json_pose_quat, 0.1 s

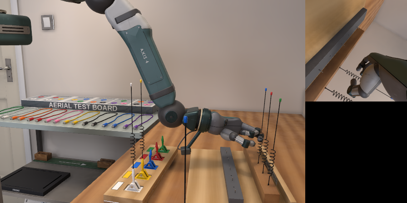R 247 -713 93, -34 -91 -24, 94 -35 -1, 17, tips 17 24 107, 17 69 108, 6 43 74. Base. Camera -522 -756 342, 90 40 -19, 40 -92 -1
{"arm": {"position": [0.247, -0.713, 0.093], "rotation": [0.349, 0.645, 0.450, -0.509], "gripper": 0.017, "thumb": [0.017, 0.024, 0.107], "index": [0.017, 0.069, 0.108], "middle": [0.006, 0.043, 0.074]}, "base": [0.000, 0.000, 0.000]}

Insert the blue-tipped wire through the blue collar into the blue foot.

{"arm": {"position": [0.246, -0.714, 0.092], "rotation": [0.348, 0.646, 0.448, -0.510], "thumb": [0.016, 0.025, 0.106]}}
